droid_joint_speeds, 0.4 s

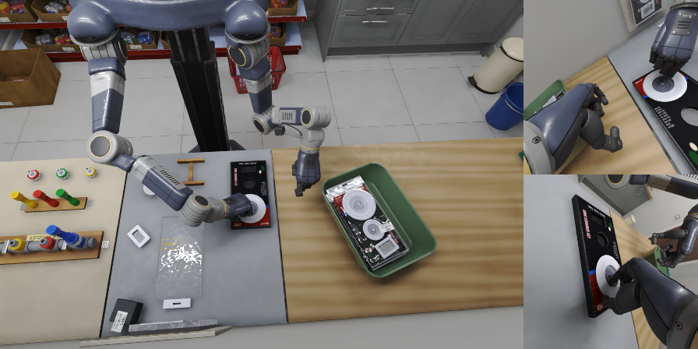R joints -9 71 -79 41 109 -67 -103, 496 169 30, 21 23 -95, -72 70 1, 11, tips 15 29 124, 15 66 125, 6 45 64, -10 42 57, -22 41 52. L joints 50 20 -10 114 34 -103 -19, 416 349 98, 2 -17 -99, -100 0 -2, 31, tips 16 -15 107, 16 -78 107, 6 -44 74, -9 -40 66, -21 -39 59. Torso joints 598. Base. Camera 809 203 951, -45 4 -89, 5 100 2

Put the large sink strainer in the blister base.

[0.00, 0.00, 0.00, 0.00, 0.00, 0.00, 0.00, 0.83, -0.001, -0.020, 0.002, -0.001, 0.020, 0.002, 0.000, 0.000, 0.000, 0.000, 0.000, 0.000, 0.000, 0.000, 0.000, 0.00, 0.00, 0.00, 0.00, 0.00, 0.00, 0.00, 0.68, 0.000, 0.000, 0.000, 0.000, 0.000, 0.000, 0.000, 0.000, 0.000, 0.000, 0.000, 0.000, 0.000, 0.000, 0.000, 0.000, 0.000, 0.000, 0.000]
